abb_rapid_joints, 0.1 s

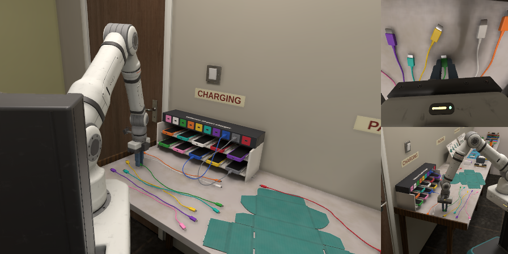R joints 21 46 111 0 23 -69, 522 -176 15, 0 0 -100, 75 -66 0, 14. Torso joints 594. Base. Camera -480 -135 537, 91 -26 -31, -25 -97 7
MoveAbsJ [20.8,46.0,110.8,-0.3,23.3,-69.2], vmax, fine, tool0;
g_MoveTo 14.0;
Set_torso [593.5];
Set_base [0.0,0.0,0.0];

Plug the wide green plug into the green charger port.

MoveAbsJ [21.2,42.0,111.1,-0.2,27.0,-65.1], vmax, fine, tool0;
g_MoveTo 0.0;
